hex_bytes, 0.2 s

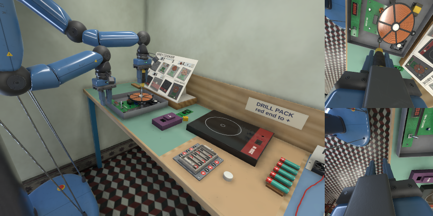R -254 323 707, 1 100 0, 66 -1 76, 24. L -100 253 891, -1 100 0, 68 0 73, 30. Base. Camera 1295, 3 43 90, 100 -7 0

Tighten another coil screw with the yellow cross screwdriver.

800800800800800800BEB8067FB8137FD7FBC6EFF7800800800
